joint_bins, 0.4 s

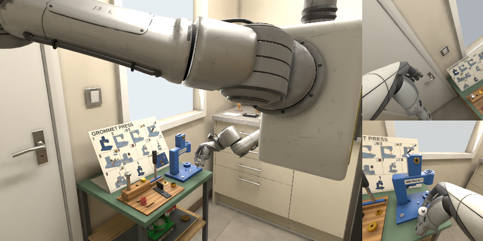R joints 20 61 -65 116 -8 -55 132, 553 -264 864, 29 42 -86, 83 -55 0, 12, tips 17 31 122, 18 70 124, 7 49 68, -12 47 60. L joints 89 64 -37 110 80 -108 60, 617 236 1448, 0 0 -100, -100 0 0, 104, tips 9 10 133, 25 -112 135, 6 -113 135, -11 -113 131. Torso joints 830. Camera -46 585 1342, 62 -75 -24, -77 -63 -1

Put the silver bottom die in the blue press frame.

138 141 131 80 144 195 117 0 128 128 128 128 128 128 128 128 128 128 128 128 128 128 128 128 128 128 128 255 128 128 128 128 128 128 128 128 128 128 128 128 128
